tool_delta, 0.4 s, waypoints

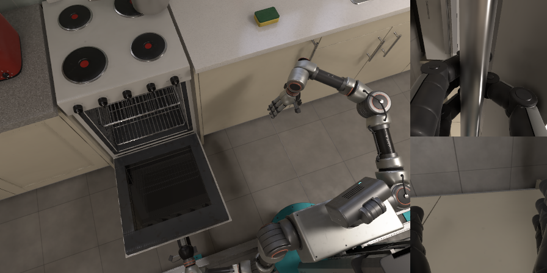R 350 1279 714, 0 100 0, -95 0 -32, 126, tips 0 -75 145, 23 74 147, 0 74 147, -23 74 147. L -180 1585 179, -32 -4 95, 1 -100 -4, 0, tips 0 -3 141, 23 5 142, 0 -12 148, -23 5 142. Base. Camera 1913, -3 91 40, 100 3 0

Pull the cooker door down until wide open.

R500500500 L501403480492500500500t500483488i500503498m500522490r500503498 B500500500
